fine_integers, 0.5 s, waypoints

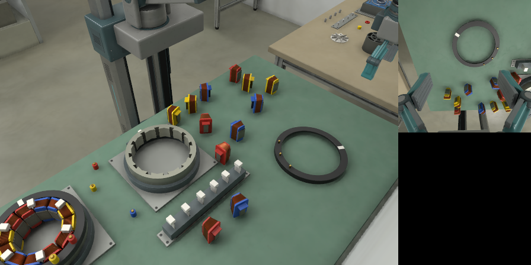R 911 64 336, 0 0 -100, 0 -100 0, 96. Base. Camera 1066 -666 767, -51 46 -73, 69 73 -1
91115,6422,33638,31371,10,-2,9599,0,0,0

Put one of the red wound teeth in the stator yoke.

91120,6097,33652,31414,5,-1,9600,-1,-11879,-2
